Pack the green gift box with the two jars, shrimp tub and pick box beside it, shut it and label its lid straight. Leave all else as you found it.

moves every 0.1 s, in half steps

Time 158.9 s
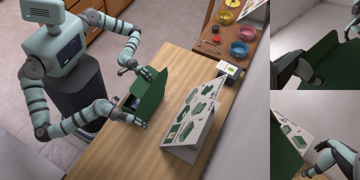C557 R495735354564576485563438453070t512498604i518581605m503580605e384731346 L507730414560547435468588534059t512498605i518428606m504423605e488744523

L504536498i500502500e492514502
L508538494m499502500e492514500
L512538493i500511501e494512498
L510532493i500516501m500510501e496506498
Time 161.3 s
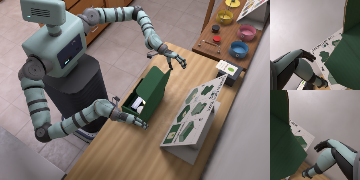C557 R496735354563576485563438453070t512498604i518581605m503580605e384731346 L549735439541576450430562536069t512502605i517419606m503420606e493720541

hold
L498496500
hold
R510498501 L503498490
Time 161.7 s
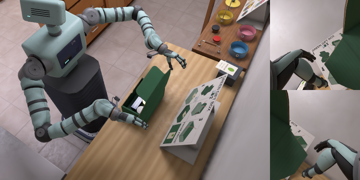C557 R496735354563576485563438453070t512498604i518581605m503580605e384731346 L549735439541576450430562536069t512502605i517419606m503420606e493720541

R528498502 L512498473
R534498508 L510498467
R525498518 L494500472
R502496526e516502507 L477496487
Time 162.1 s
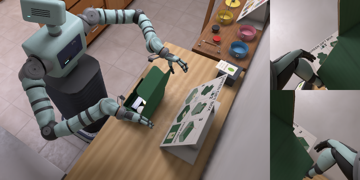C557 R502735356563576485563438453069t510499604i518581605m503580605e390732348 L550736432541576450430562536069t511502605i517419606m503420606e495721535

R480496531e498504502 L466494504
R472496534t505499501 L457496511t503501500
R474496536t508499501 L455496509t506501500
R478498539t510499501 L456496501e498504506
